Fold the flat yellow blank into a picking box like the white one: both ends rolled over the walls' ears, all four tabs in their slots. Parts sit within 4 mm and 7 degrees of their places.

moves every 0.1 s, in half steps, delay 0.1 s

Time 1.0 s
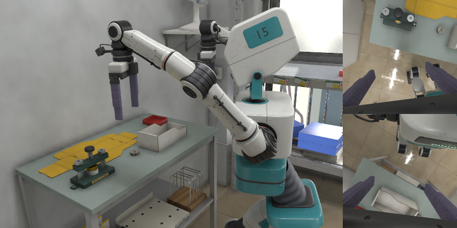C519 R537589585500600500475500403128e579550641 L460583501500600500525500597128e518551468

hold
R500496500 L500496500
R500488500e500488500 L500488500e500488500
R500476500e500474500 L500476500e500474498
R500466500e500464500 L500464500e500462498
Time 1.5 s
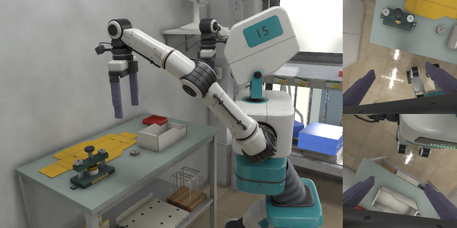C519 R537587585500600500475500403128e579549641 L459581501500600500525500597128e518550469

R500456500e500458498 L500456500e500460502
R500448500e500456496 L500448500e501456512
R500452500e500458496 L500452500e501458508
R500458500e500460500 L500458500e500460500
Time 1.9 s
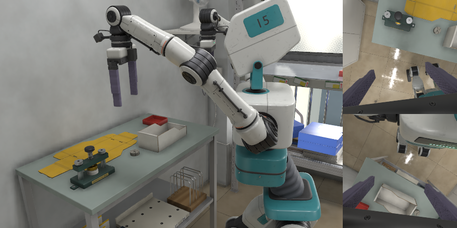C519 R537577585500600500475500403128e579540640 L459571501500600500525500597128e518541470

R500462500e500460500 L500462500e500460498
R500462500e500460500 L500462500e500460500
R500460500e500460500 L500460500e500460502
R500462500e500460500 L500462500e500462498
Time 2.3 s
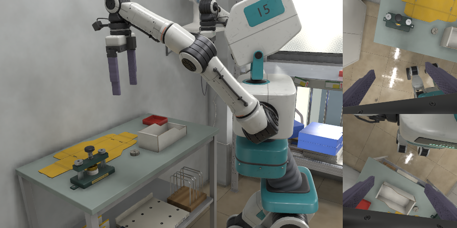C519 R537568585500600500475500403128e579530640 L460562501500600500525500597128e518532470

R500462500e500462502 L500462500e500462498
R500462500e500462502 L500462500e500462498
R500460500e500460500 L500460500e500460502
R500462500e500460500 L500462500e500462498
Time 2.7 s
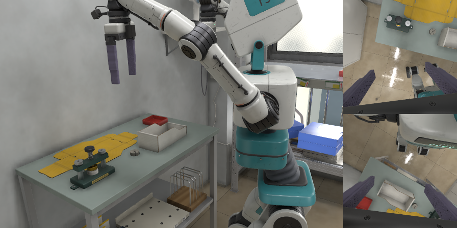C519 R537559585500600500475500403128e579522640 L460553501500600500525500597128e518523470

R500462500e500460500 L500462500e500462498
R500462500e500462500 L500462500e500460500
R500464500e500462502 L500462500e498462498
R500470502e500464504 L500470500e499462490
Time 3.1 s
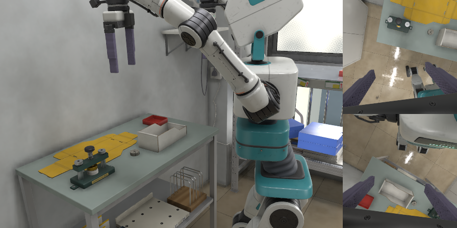C519 R537550585500600500475500403128e579513640 L460544501500600500525500597128e518514470

R500482500e500474504 L500484500e501472490
L498494500
hold
hold
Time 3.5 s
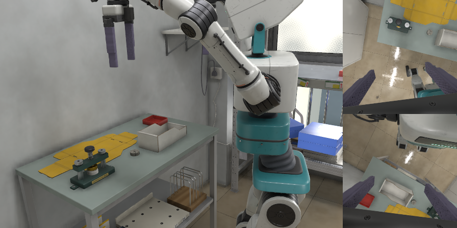C519 R537547585500600500475500403128e579507641 L459541501500600500525500597128e518509468

hold
hold
R500498502
R498498504500502500500
R499496510500508502500
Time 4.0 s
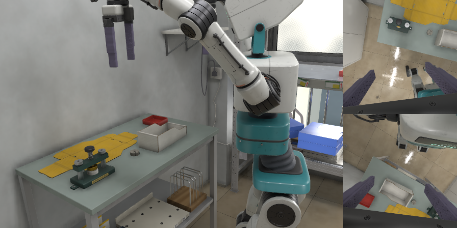C519 R537547586500600500474500403128e579507641 L459541501500600500525500597128e518509469

R498494516500512504500
R499494522499514506500e527498507
R497492528499518506500e535496508
R498490534499524506500e537500510
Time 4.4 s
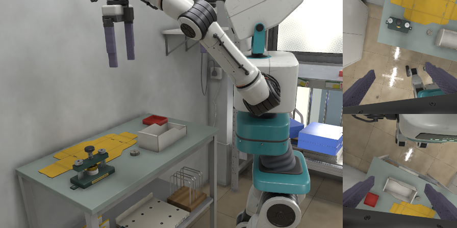C519 R536546590497600499465498406128e583507642 L459541501500600500525500597128e518509469

R499488540497528508500e542504513
R501486546497530508500e548506515
R504486552495532511500e552508516
R505488558493534511500e558512518
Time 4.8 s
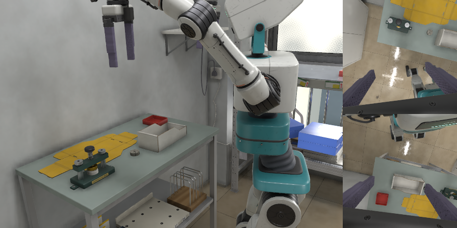C519 R536543599491600498446493416128e592508645 L459541501500600500525500597128e518509469

R507488562491538511500e560518517
R511488563489540511500e561524519
R513492565485540512500e561530521
R518496566483540510500e563536521
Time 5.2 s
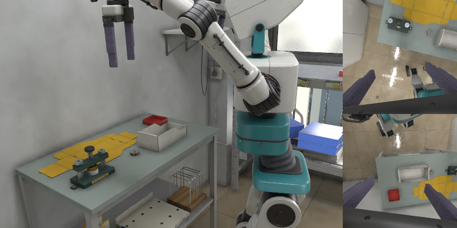C519 R538541613481598494425481437128e605512650 L459541501500600500525500597128e518509469

R520502568481540510500e561542521
R520506566477538511500e557548524
R517512562475538509500e551554524
R517520558473536507500e543558525
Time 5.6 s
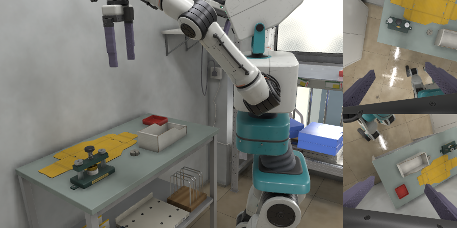C519 R542541628469594484412466467128e619522655 L459541501500600500525500597128e518509469

R514526553470532505500e535564526
R509532545470528503500e525566525
R502538536470526499500e515566524
R495540527470522497500e507566523
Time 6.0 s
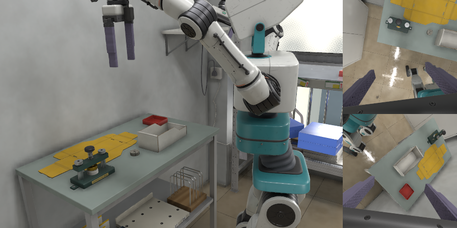C519 R545548639461587471409458498128e627537661 L460541501500600500525500597128e518509468

R490542517470518497500e500566522
R485544506471514495500e489566523
R479544496475510493500e476558523
R474544487479506490500e472548519
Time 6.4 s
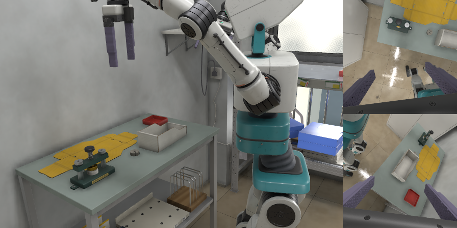C519 R542557642458580456409463520128e626553667 L460541501500600500526500597128e518509469

R471542477481504488500e460544521
R468538469485500488500e450540522
R466532464488498487500
R465528458490496487500e443524514
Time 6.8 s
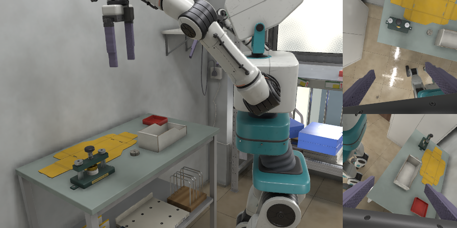C519 R535566636464576446407474525128e618563671 L459541501500600500525500597128e518509469

R467526455494496487500e445512510 Le502496496
R471524453498496486500e447502508 Le500502498
R472520451502496486500e442494505 Le498506500
R474518453506496485500e446488502
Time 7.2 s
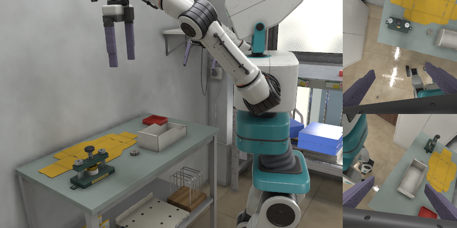C519 R528572626475578443404486523128e605566674 L460541501500600500526500597128e518508468

R479516456509496487500e452482499
R483514460511498489500e457474497
R484514464513500490500e459470495
R486512469513500490500e459470493
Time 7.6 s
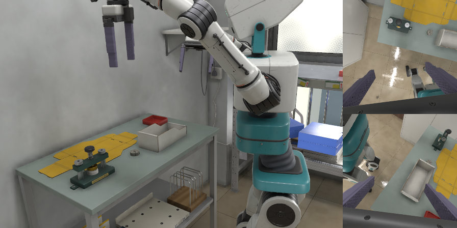C519 R524575616484584449402494520128e593562674 L459541501500600500525500597128e517509468

R491512475515500490500e467466492
R494512481515502492500e473468491
R494510485515504494500e477470491
R495510489515504494500e481468490
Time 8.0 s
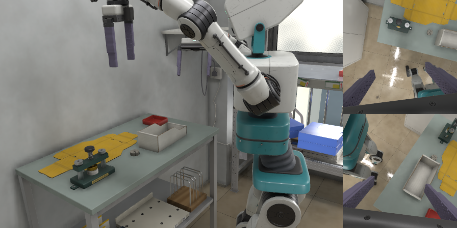C519 R522578611490591459402498521128e585555672 L459541501500600500525500597128e517509468

R495508491513502494500e485468490
R497506494511504495500e487472489
R498506496512504497500
R498504498510502499500e493478493
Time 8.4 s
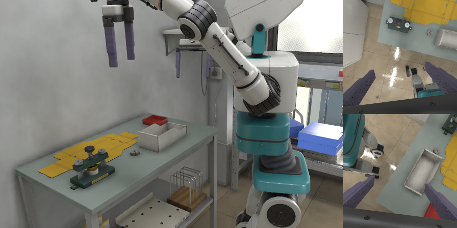C519 R521579609493595469403500524128e581548670 L459541501500600500525500597128e517509469

R498504500508502499500
R500502500506502499500
R500502500504502498500
hold
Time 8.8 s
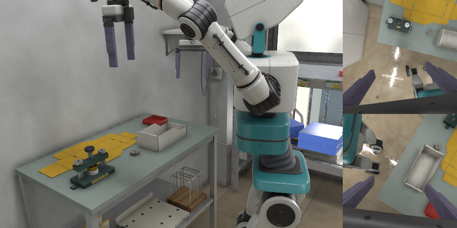C519 R520580609493597475403500525128e580545668 L459541501500600500526500597128e517509468

hold
hold
B500500503
B501500511
B501500522
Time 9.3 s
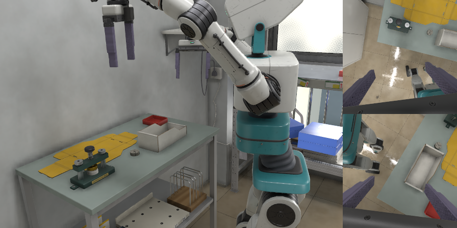C519 R520580609494597475403500525128e579544668 L460541500500600500525500597128e518509468

R498500498 L500500498 B501500534
L502500496 B502500544
B503500553
B503500561
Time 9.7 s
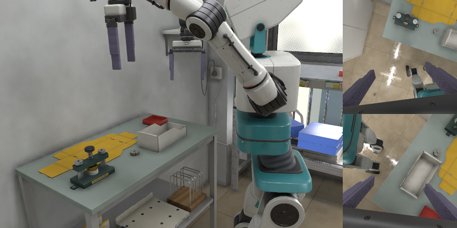C519 R513580601496597474401500516128e565544666 L463541487500600500516500599128e524509461

B503500568
R500500498 L502500498 B503500572
B504501575
B504501576
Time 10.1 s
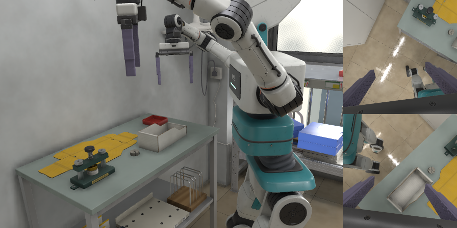C519 R499580583502597474400501495128e537544658 L474541462500600500495500600128e540509448

B503500574
B503500571
B503500567
B503500561
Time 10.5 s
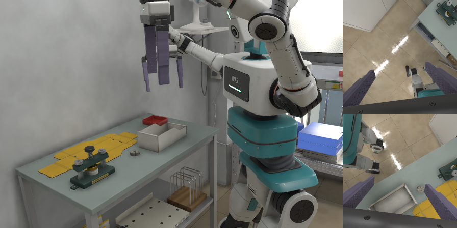C519 R489580560508597475404501472128e509544641 L493541436500600500472500596128e560509438

B503500552
B502500543
L498500502 B501500533
R500498502 B501500522
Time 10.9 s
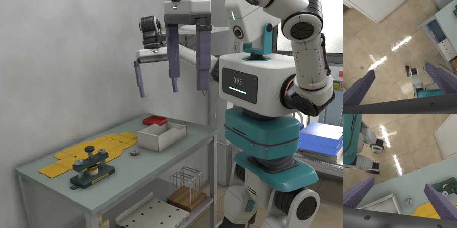C519 R485580543512597477410501456128e491544626 L510541421500600500456500590128e575509434

L498500502 B501500510
R498500504 L496500502 B501500499
B503500490
B505500481
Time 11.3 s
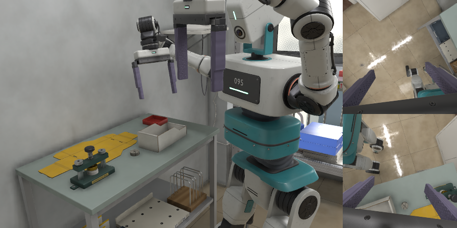C519 R484580539512597478412501453128e488544622 L513541418500600500453500588128e578509433

B508500473
L498500500 B511500464
B513500456
B515499449
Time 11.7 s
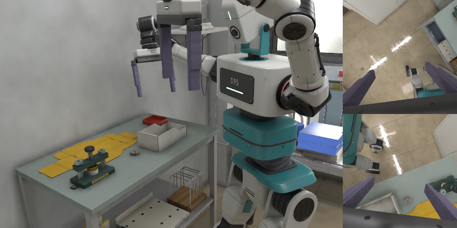C519 R482580546510597476408500460128e492544629 L501541423500600500460500592128e567509433

R500500502 B517499443
L498500502 B518499437
B520499432
B521498428
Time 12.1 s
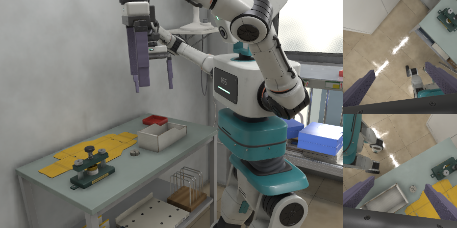C519 R479580562506597475403500477128e504544642 L476541437500600500477500597128e542509436

B522498425
B523498423
B523499421
B523499420
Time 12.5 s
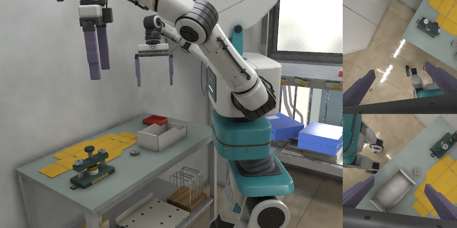C519 R479580583500597474400500500128e521544655 L448541463500600500500500600128e512509446

B523498421
B523498423
B522498426
R502500500 B521499430
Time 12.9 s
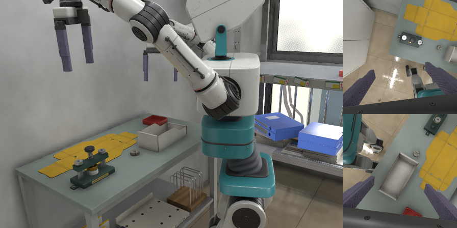C519 R485580605494597475403500525128e543544664 L424541496500600500525500597128e483509464

B519499434
B517499439
R500500500 B516499445
B514499452
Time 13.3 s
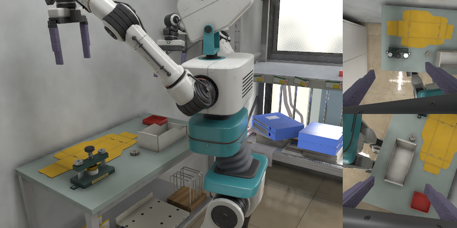C519 R493580621489597477410500544128e563545667 L412541527500600500544500590128e462509484

B512500460
R500500498 L500500498 B510500467
Re504494498 B507500475
L500500498 B504500484
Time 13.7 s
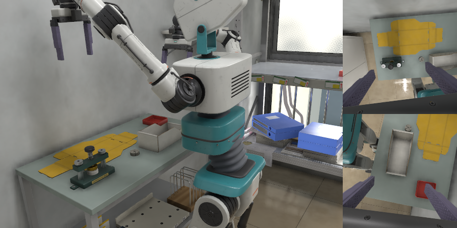C519 R500580631486597478417500556128e575544667 L407541548500600500556500583128e452509499

R500498498 L502498496
R498498498
hold
hold
